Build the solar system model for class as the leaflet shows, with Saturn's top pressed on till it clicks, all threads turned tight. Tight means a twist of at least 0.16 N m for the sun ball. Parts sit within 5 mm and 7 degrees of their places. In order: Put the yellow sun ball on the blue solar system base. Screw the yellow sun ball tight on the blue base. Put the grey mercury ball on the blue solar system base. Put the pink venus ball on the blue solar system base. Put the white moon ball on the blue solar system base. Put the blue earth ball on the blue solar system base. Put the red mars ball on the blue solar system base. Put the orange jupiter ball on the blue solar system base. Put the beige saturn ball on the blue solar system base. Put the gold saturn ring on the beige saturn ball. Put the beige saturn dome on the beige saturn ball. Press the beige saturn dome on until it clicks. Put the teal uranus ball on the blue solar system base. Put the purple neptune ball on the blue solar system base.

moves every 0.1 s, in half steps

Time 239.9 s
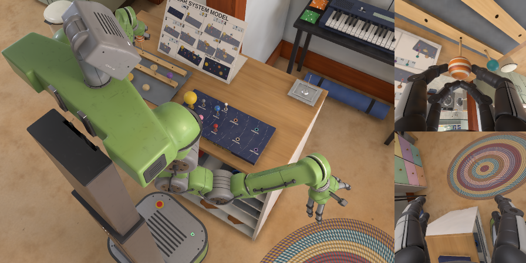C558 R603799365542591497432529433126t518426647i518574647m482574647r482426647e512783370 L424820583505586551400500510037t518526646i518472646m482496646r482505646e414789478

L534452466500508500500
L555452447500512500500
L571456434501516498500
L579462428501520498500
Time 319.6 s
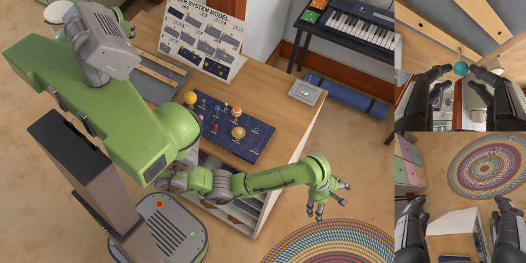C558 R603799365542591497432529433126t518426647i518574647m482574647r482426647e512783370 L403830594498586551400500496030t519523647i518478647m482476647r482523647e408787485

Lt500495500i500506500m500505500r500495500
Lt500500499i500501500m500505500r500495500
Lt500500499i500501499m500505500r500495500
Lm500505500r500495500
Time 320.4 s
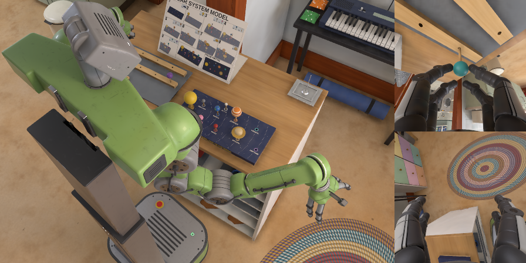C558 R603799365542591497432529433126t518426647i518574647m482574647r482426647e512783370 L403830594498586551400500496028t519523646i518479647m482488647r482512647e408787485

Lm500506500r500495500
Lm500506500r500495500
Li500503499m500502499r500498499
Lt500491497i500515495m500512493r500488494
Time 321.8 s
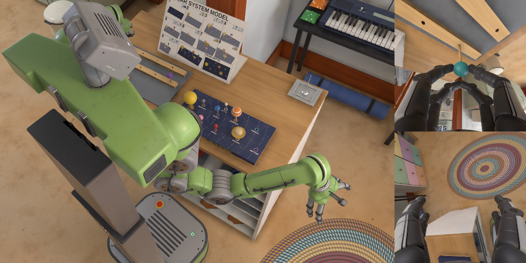C558 R603799364542591497432529433126t518426647i518574647m482574647r482426647e512783370 L403826594498586551400500496023t519521646i518481646m482496645r482506645e407786486

L510468498500502500500
L532464496500506500500
L557462491500512500500
L581462482500516500500
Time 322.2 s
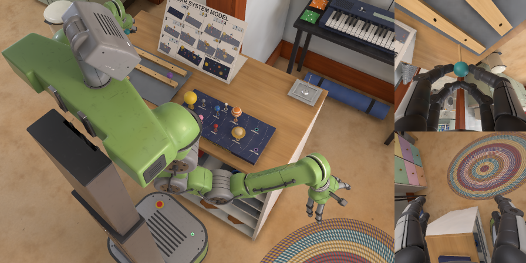C558 R603799365542591497432529433126t518426647i518574647m482574647r482426647e512783370 L409819593500586551400500500023t519521646i518481646m482496645r482506645e410785487

L594466469499520502500
L600468459499520502500
L598472452500522500500
L596476448500522500500
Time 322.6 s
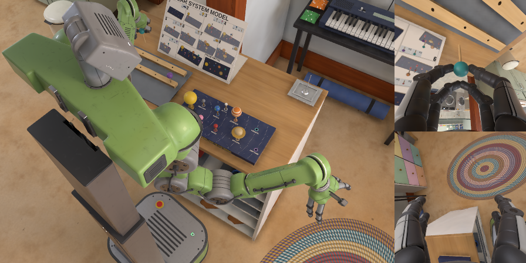C558 R603799365542591497432529433126t518426647i518574647m482574647r482426647e512783370 L430813586506586551401499514023t519521646i518481646m482496645r482506645e416787483

L596480445500522500500
L594484441500524500500
L593486440498524499500
L591488438499524502500
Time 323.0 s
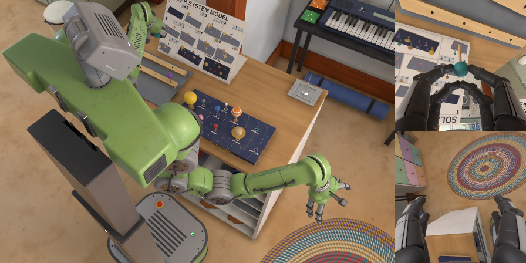C558 R603799364542591497432529433126t518426647i518574647m482574647r482426647e512783370 L447809575513586550404498528023t519521646i518481646m482496645r482506645e421789477

L591488436499524502500
L591490433500526500500
L588492433500526500500
L586494432500526500500
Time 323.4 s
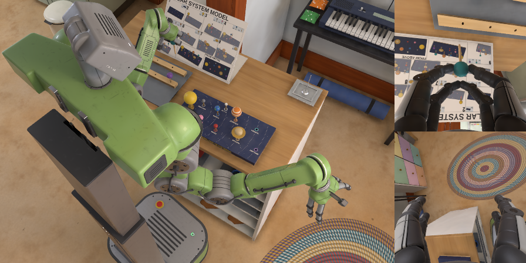C558 R603799364542591497432529433126t518426647i518574647m482574647r482426647e512783370 L469807560521586546411497546023t519521646i518481646m482496645r482506645e426790471

L585494430498526499500
L585496430500526500500
L585496428500526500500
L583498426500526500500
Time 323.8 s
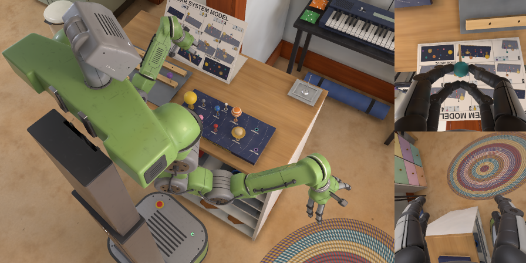C558 R603799364542591497432529433126t518426647i518574647m482574647r482426647e512783370 L488806546529586542421496562023t519521646i518481646m482496645r482506645e430791466

L583498426500528500500
L582500425500528500500
L580500424500526500500
L580502424500526500500
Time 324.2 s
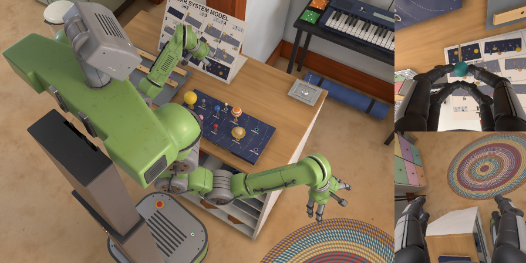C558 R603799364542591497432529433126t518426647i518574647m482574647r482426647e512783370 L506806530535586536435495576023t519521646i518481646m482496645r482506645e435791461

L579504422500526500500
L579504422498528499500
L577504421498526499500
L574506421500526500500
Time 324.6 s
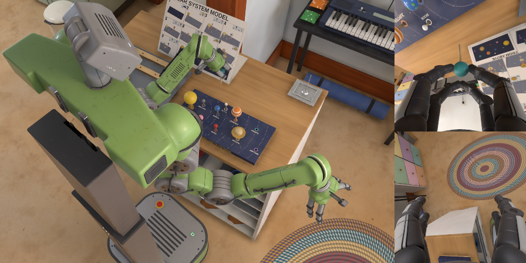C558 R603799364542591497432529433126t518426647i518574647m482574647r482426647e512783370 L523808514541587529450495586023t519521646i518481646m482496645r482506645e441790458

L574508419501526498500
L570512417501524498500
L570512417500524500500
L568514416500524500500
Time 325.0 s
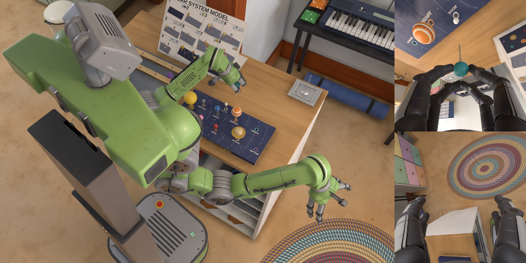C558 R603799364542591497432529433126t518426647i518574647m482574647r482426647e512783370 L539810496545587522466494594023t519521646i518481646m482496645r482506645e447789454

L567514415500524497500
L562520411500522497500
L558524410500522500500
L551526412500520500500
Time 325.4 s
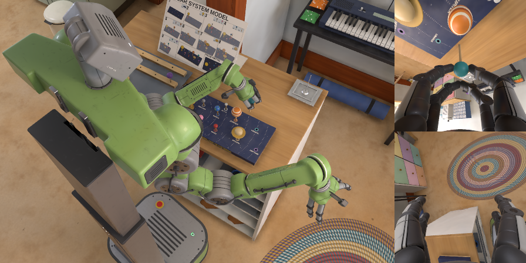C558 R603799364542591497432529433126t518426647i518574647m482574647r482426647e512783370 L552814480548587516480494598023t519521646i518481646m482496645r482506645e453787449

L541528420500518497500
L528530442500514497500
L517528465498508499500
L506520484498504499500
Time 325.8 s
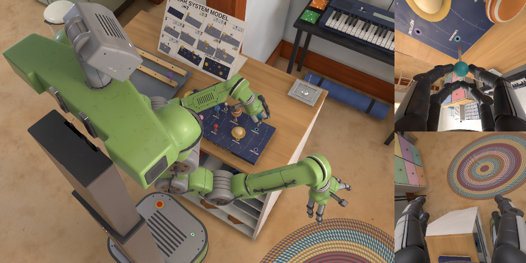C558 R603799364542591497432529433126t518426647i518574647m482574647r482426647e512783370 L561821465549587510491493599023t519521646i518481646m482496645r482506645e456786446

L500506494
hold
L497498500
hold
hold
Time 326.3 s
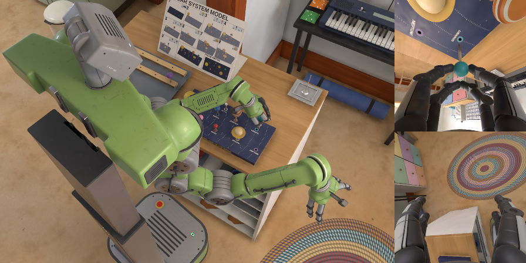C558 R603799364542591497432529433126t518426647i518574647m482574647r482426647e512783370 L561822464550586509492494599023t519521646i518481646m482496645r482506645e456787445

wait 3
L494498500
hold
L496498502
hold
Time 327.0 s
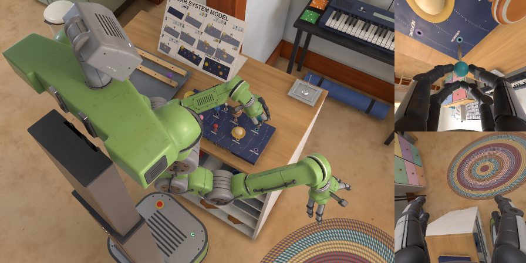C558 R603799364542591497432529433126t518426647i518574647m482574647r482426647e512783370 L561822464550586509492494599023t519521646i518481646m482496645r482506645e456787445

hold
L487502500
L480504499
L482506500499500502500
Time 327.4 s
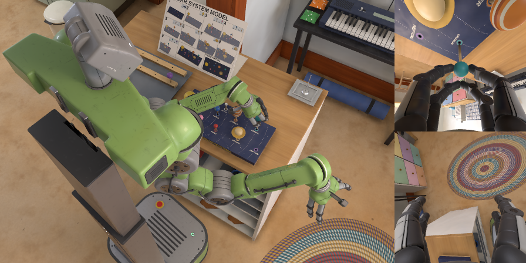C558 R603799364542591497432529433126t518426647i518574647m482574647r482426647e512783370 L559823464550586509492494599023t519521646i518481646m482496645r482506645e454788445

L489506501
L496506502
hold
L500502500
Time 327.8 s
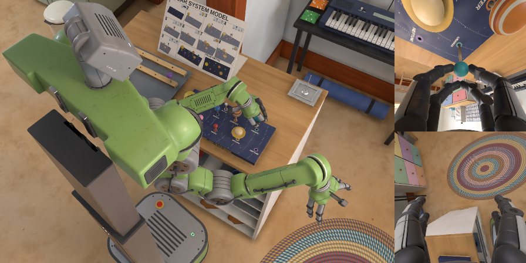C558 R603799364542591497432529433126t518426647i518574647m482574647r482426647e512783370 L558824464549587509492494600023t519521646i518481646m482496645r482506645e453788445

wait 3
L497498500
hold
hold
L498500499
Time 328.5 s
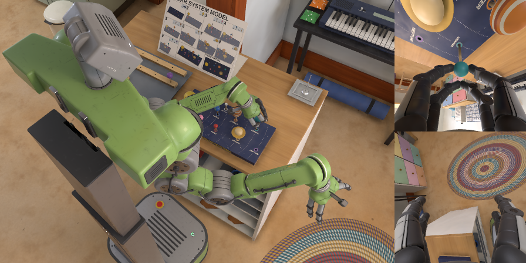C558 R603799364542591497432529433126t518426647i518574647m482574647r482426647e512783370 L558824464549587509492494600023t519521646i518481646m482496645r482506645e454788445

L500502500
L503504500
hold
L500502500
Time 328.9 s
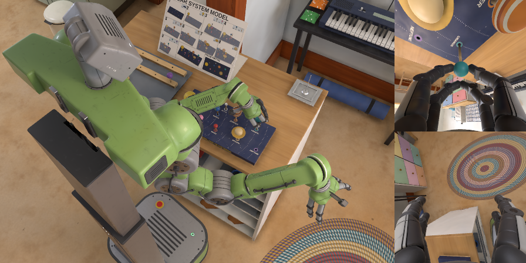C558 R603799364542591497432529433126t518426647i518574647m482574647r482426647e512783370 L559825464549587509492494600023t519521646i518481646m482496645r482506645e454788445

hold
L497502500
hold
L496502499
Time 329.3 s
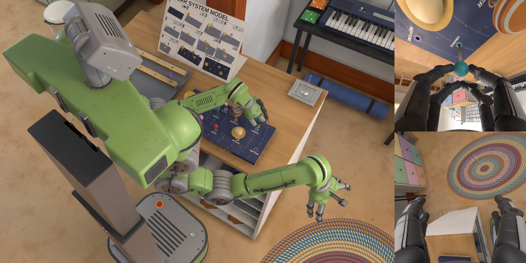C558 R603799364542591497432529433126t518426647i518574647m482574647r482426647e512783370 L559826464549587509492494600023t519521646i518481646m482496645r482506645e454788446

L496502499
L496502499
hold
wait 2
L497500500
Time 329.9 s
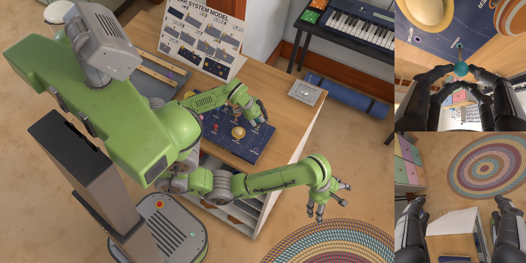C558 R603799364542591497432529433126t518426647i518574647m482574647r482426647e512783370 L559826464549587509492494600023t519521646i518481646m482496645r482506645e454788445

L497502500
L497506500
L497508500
L497510500
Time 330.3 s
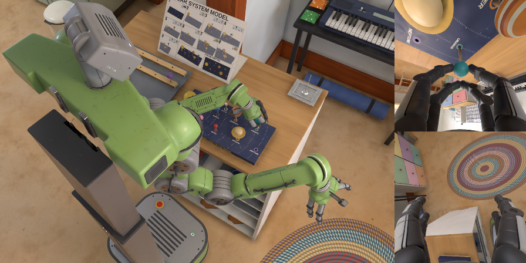C558 R603799364542591497432529433126t518426647i518574647m482574647r482426647e512783370 L559828464549587509492494600023t519521646i518481646m482496645r482506645e454788445

L497510500
L497508500
L496506499
L496504499
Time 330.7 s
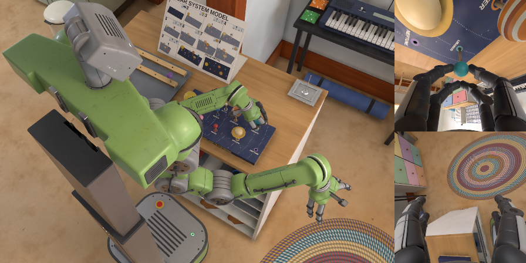C558 R603799364542591497432529433126t518426647i518574647m482574647r482426647e512783370 L559830464549587509492494600023t519521646i518481646m482496645r482506645e453789445

hold
L497498500
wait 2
Lt500489496i500516494m500515492r500485492
Lt499500500i500501500m500501500r500499500
Lt500501500i500499500m500499500r500501500
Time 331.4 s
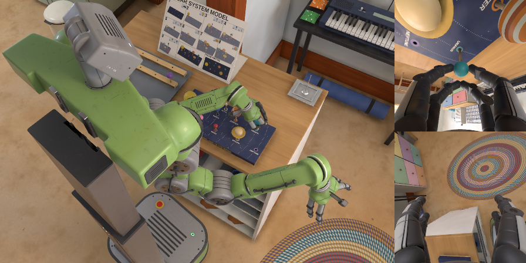C558 R603799364542591497432529433126t518426647i518574647m482574647r482426647e512783370 L559830464549587509492494600026t518522646i518480646m482495646r482507646e453789445

Lt500501500i500499500m500499500r500501500
Lt500501500i500499500m500499500r500501500
Lt500502500i500498500m500498500r500502500
Lt500510500i500491500m500487500r500513500
Lt500511501i500490500m500479501r500519501
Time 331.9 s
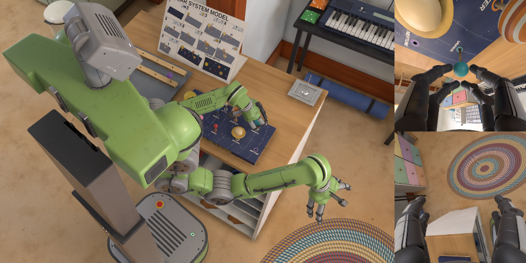C558 R603799364542591497432529433126t518426647i518574647m482574647r482426647e512783370 L559830464549587509492494600033t518526646i518477647m482491646r482511646e453789445

Lt500507501i500494500r500518501
Lt500501501m500488501
Lt500497500
Lt500496500
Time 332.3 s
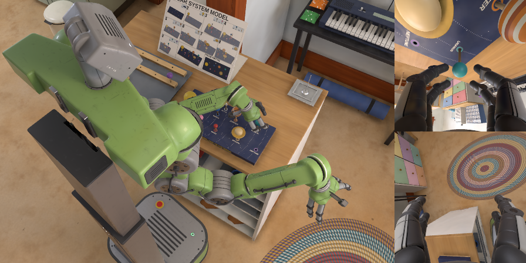C558 R603799364542591497432529433126t518426647i518574647m482574647r482426647e512783370 L559830464549587509492494600045t518532647i518470647m482472647r482528647e453789445

hold
Lm500499500
L496492499
L493482499
L483468501
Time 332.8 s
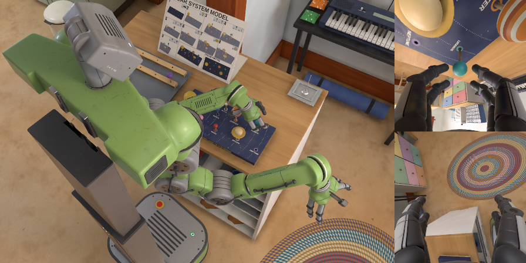C558 R603799364542591497432529433126t518426647i518574647m482574647r482426647e512783370 L559829464549587509492494600043t518529647i518470647m482471647r482529647e453789445

L472454508500498500500
L454446521500494500500
L431450536500488500500
L413458547500484500500
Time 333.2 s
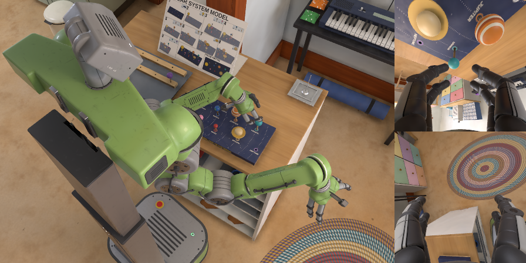C558 R603799364542591497432529433126t518426647i518574647m482574647r482426647e512783370 L550819468549587511488494599043t518529647i518470647m482471647r482529647e448790446

L407466555498482499500
L404474558498478499500
L403482559498476499500
L403488559500476500500
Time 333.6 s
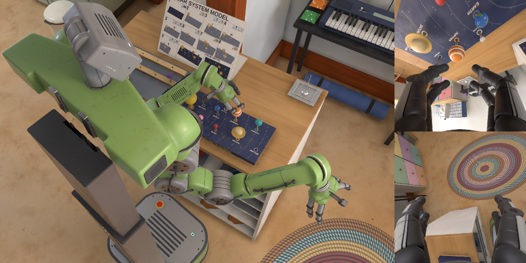C558 R603799364542591497432529433126t518426647i518574647m482574647r482426647e512783370 L531813480548586517473496596043t518529647i518470647m482471647r482529647e435794446

L402490561500476500500
L402492561498474499500
L402498561498472499500
L400500562500470500500
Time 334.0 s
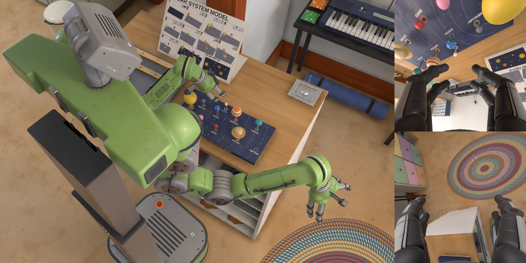C558 R603799364542591497432529433126t518426647i518574647m482574647r482426647e512783370 L511812492546585525457497590043t518529647i518470647m482471647r482529647e423797445

L400502562500468500500
L403504562498466499500
L403508562498466499500
L403512562500466500500
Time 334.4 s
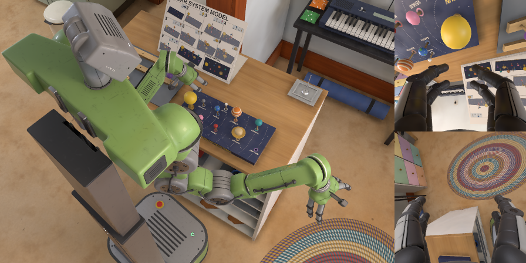C558 R603799364542591497432529433126t518426647i518574647m482574647r482426647e512783370 L491812505541585533438499578043t518529647i518470647m482471647r482529647e414798441

L403514565501466498500
L406516565501464498500
L406522565500464500500
L412526564502466501500
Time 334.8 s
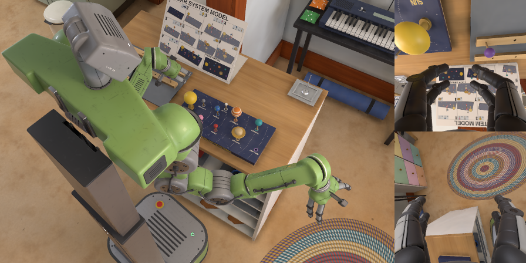C558 R603799364542591497432529433126t518426647i518574647m482574647r482426647e512783370 L472816519533585542421500561043t518529647i518470647m482471647r482529647e410799438

L420532561502470501500
L442538550503476500500
L468540538501486498500
L489532522500492500500
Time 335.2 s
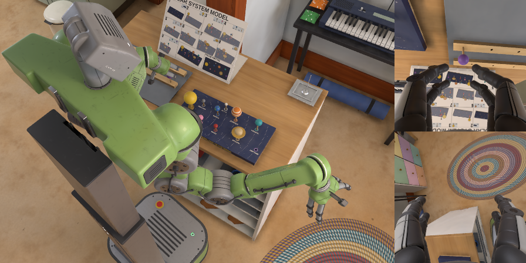C558 R603799364542591497432529433126t518426647i518574647m482574647r482426647e512783370 L460822529526584547412500548043t518529647i518470647m482471647r482529647e410800437

L497516510
L497504503
hold
L497500500
hold
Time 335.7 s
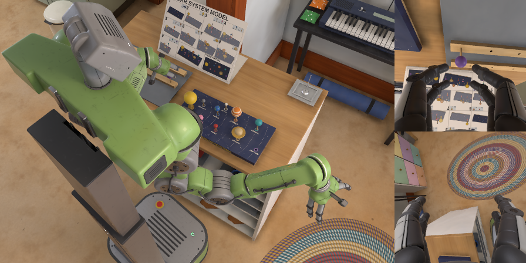C558 R603799364542591497432529433126t518426647i518574647m482574647r482426647e512783370 L459826531525585547411500546043t518529647i518470647m482471647r482529647e410800438

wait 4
L498500499
hold
hold
L498500499
hold
L498502499t500499500i500501500
L502516507
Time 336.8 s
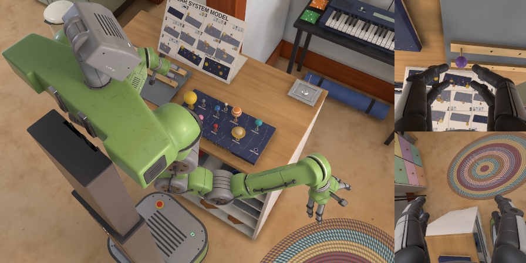C558 R603799364542591497432529433126t518426647i518574647m482574647r482426647e512783370 L460826531524585547411500546042t518529647i518470647m482471647r482529647e410800438

L506530515
L506532518
L503526515
L502516510
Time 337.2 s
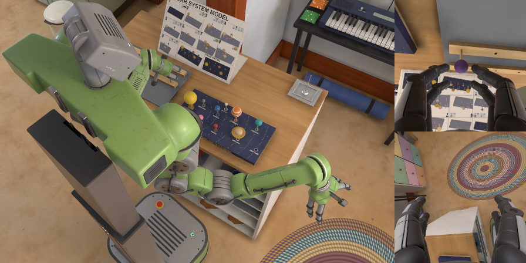C558 R603799364542591497432529433126t518426647i518574647m482574647r482426647e512783370 L461832534524585547411500546041t518528647i518471647m482471647r482529647e411800439

L499510504
hold
hold
hold
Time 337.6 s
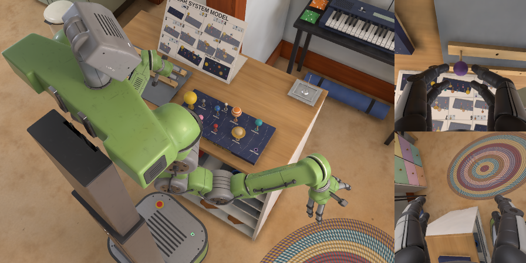C558 R603799364542591497432529433126t518426647i518574647m482574647r482426647e512783370 L461833535525585547411500546041t518528647i518471647m482471647r482529647e411800439

hold
Lt500494500i500505500m500505500r500495500
hold
Lt500494500i500505500m500505500r500495500
Lt500494500i500505500m500505500r500495500
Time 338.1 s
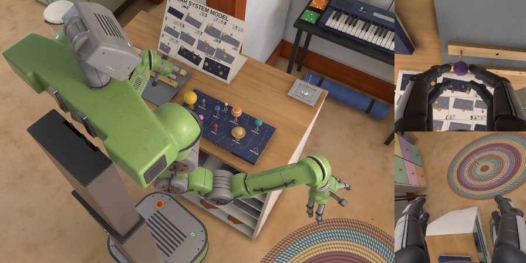C558 R603799364542591497432529433126t518426647i518574647m482574647r482426647e512783370 L461833535525585547411500546031t518523647i518476647m482476647r482524647e411800439

Lt500494500i500505500m500505500r500495500
Lt500494500i500505500m500505500r500495500
Lt500500499i500500499m500505500r500495500
Li500500499m500505500r500495500
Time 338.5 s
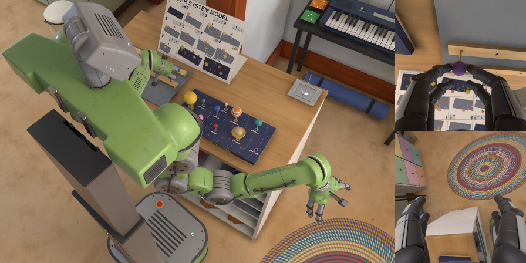C558 R603799364542591497432529433126t518426647i518574647m482574647r482426647e512783370 L461833535525585547411500546026t518519648i518477647m482481647r482519647e411800439

Lm500505500r500495500
Lm500506500r500495500
Lm500506500r500494500
Lm500506500r500494500
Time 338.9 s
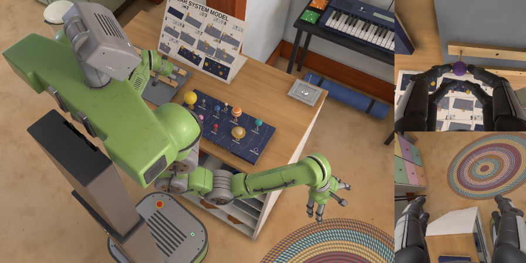C558 R603799364542591497432529433126t518426647i518574647m482574647r482426647e512783370 L461833535525585547411500546028t518520646i518476646m482487647r482513647e411800439

Lm500506500r500494500
Lm500506500r500494500
Lm500502499r500498499
Lt500491497i500513496m500512494r500488494
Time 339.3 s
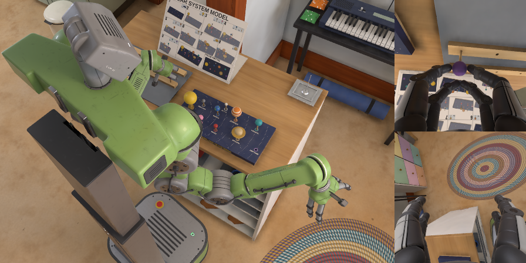C558 R603799364542591497432529433126t518426647i518574647m482574647r482426647e512783370 L461833535525585547411500546026t518519646i518477646m482494646r482507646e411800439

Lt500483493i500525490m500522486r500478486
Lt500478490i500532485m500529481r500471481
Li500531486r500472482
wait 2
L498492499
L498482499
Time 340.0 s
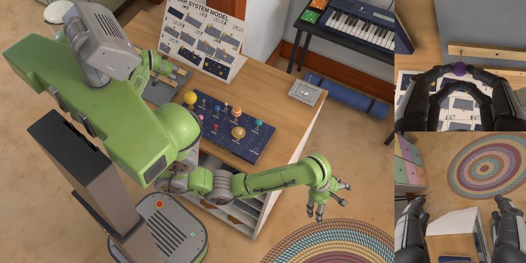C558 R603799364542591497432529433126t518426647i518574647m482574647r482426647e512783370 L461833535525585547411500546022t518518646i518479645m482495645r482505645e411800440

L498478499
L497478500
L500474500
L505468497500502500500
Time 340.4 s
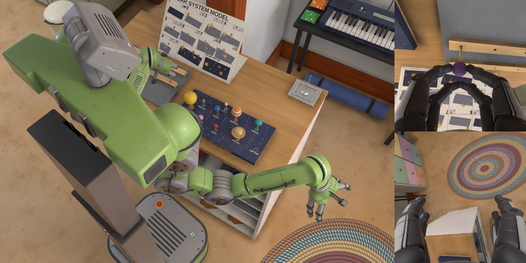C558 R603799364542591497432529433126t518426647i518574647m482574647r482426647e512783370 L461828535525585547411500546022t518518646i518479645m482495645r482505645e412800441

L520462488500508500500
L539456478500514500500
L559450464500520500500
L573448451500522500500
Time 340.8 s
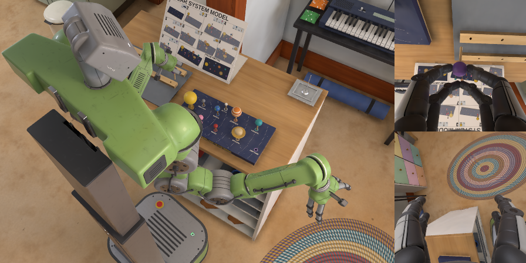C558 R603799364542591497432529433126t518426647i518574647m482574647r482426647e512783370 L469819531529584545416500554022t518518646i518479645m482495645r482505645e414799443

L576450441500524500500
L576452438500526500500
L574456434498528499500
L575460430498528499500
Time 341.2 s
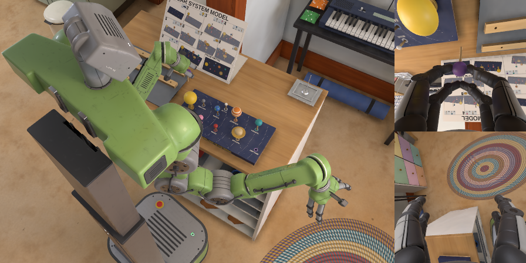C558 R603799364542591497432529433126t518426647i518574647m482574647r482426647e512783370 L486810518536584540427499568022t518518646i518479645m482495645r482505645e418797446

L573464426498528499500
L573468426498528499500
L572472424498528499500
L571474422498528499500
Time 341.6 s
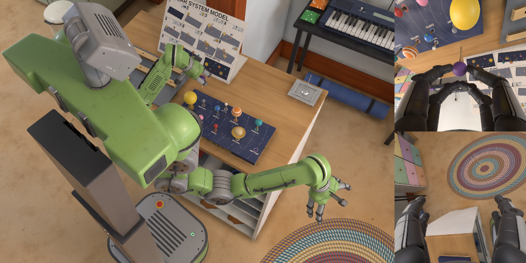C558 R603799364542591497432529433126t518426647i518574647m482574647r482426647e512783370 L502803502543585532441499581022t518518646i518479645m482495645r482505645e423795447

L571478422498528499500
L570482420498528499500
L571488419500528500500
L570492417498528499500
